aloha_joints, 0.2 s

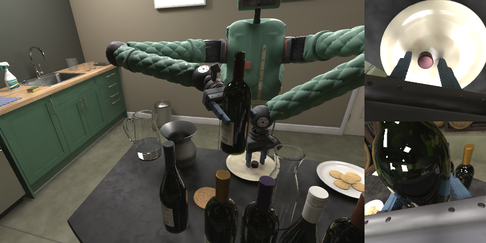R joints 99 49 -100 119 27 -32 -107, 828 -50 320, 74 60 -30, 63 -78 0, 75. L joints 107 25 -127 117 91 -57 117, 634 27 25, 0 0 -100, 50 -86 0, 53. Torso joints 733. Camera 1361 -50 577, -85 -27 -45, -27 96 -5
[1.867, 0.442, -2.210, 2.042, 1.581, -0.996, 2.039, 0.48, 1.734, 0.849, -1.752, 2.076, 0.464, -0.562, -1.865, 0.68, 0.733]

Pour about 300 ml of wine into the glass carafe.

[1.887, 0.454, -2.194, 2.052, 1.605, -1.015, 2.027, 0.56, 1.728, 0.843, -1.750, 2.083, 0.439, -0.615, -1.858, 0.59, 0.734]
